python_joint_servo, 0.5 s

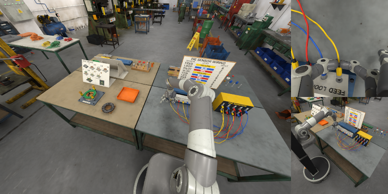R joints 2 68 30 64 -64 70 -72, 747 110 51, 3 -17 -98, 2 98 -17, 1, tips 0 -14 158, 30 107 171, 0 10 160, -30 107 170. Torso joints 841. Base. Camera 16 179 889, 64 19 -74, 29 -96 0
arm.servo_j([0.043, 1.190, 0.520, 1.121, -1.122, 1.227, -1.261])
arm.gripper.move(0.001)
arm.move_thumb(0.000, -0.014, 0.158)
arm.move_index(0.030, 0.107, 0.171)
arm.move_middle(0.000, 0.010, 0.160)
arm.move_ring(-0.030, 0.107, 0.170)
torso.move(0.841)
base.move(0.000, 0.000, 0.000)

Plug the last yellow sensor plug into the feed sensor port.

arm.servo_j([0.026, 1.218, 0.516, 1.053, -1.119, 1.254, -1.296])
arm.gripper.move(0.000)
arm.move_thumb(0.000, -0.009, 0.156)
arm.move_index(0.030, 0.105, 0.172)
arm.move_middle(0.000, 0.003, 0.156)
arm.move_ring(-0.030, 0.104, 0.171)
